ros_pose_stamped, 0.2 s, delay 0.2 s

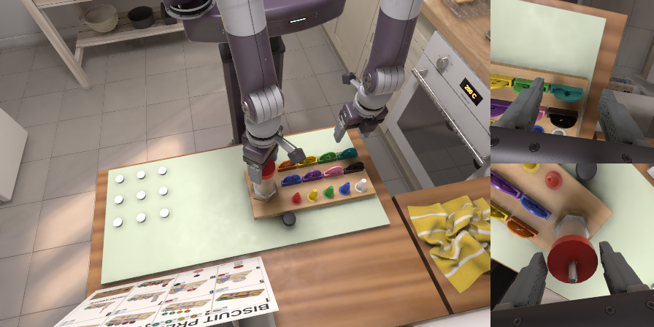R 459 -90 157, 1 0 -100, 74 -67 1, 66. L 388 172 117, -12 0 -99, 1 100 0, 69. Base. Camera 824 -169 776, -53 5 -85, 19 98 -6
right_pose: {position: {x: 0.4594, y: -0.0897, z: 0.1565}, orientation: {x: 0.915, y: 0.403, z: 0.004, w: 0.001}}
right_gripper: {position: 0.0663}
left_pose: {position: {x: 0.3875, y: 0.1724, z: 0.1174}, orientation: {x: -0.004, y: -0.998, z: -0.002, w: 0.060}}
left_gripper: {position: 0.0691}
base: {forward: 0.0000, left: 0.0000, turn_left: 0.000}

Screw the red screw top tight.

right_pose: {position: {x: 0.4597, y: -0.0899, z: 0.1565}, orientation: {x: 0.656, y: 0.755, z: 0.005, w: 0.003}}
left_pose: {position: {x: 0.3877, y: 0.1723, z: 0.1174}, orientation: {x: -0.004, y: -0.998, z: -0.002, w: 0.060}}
base: {forward: -0.0001, left: 0.0000, turn_left: 0.000}
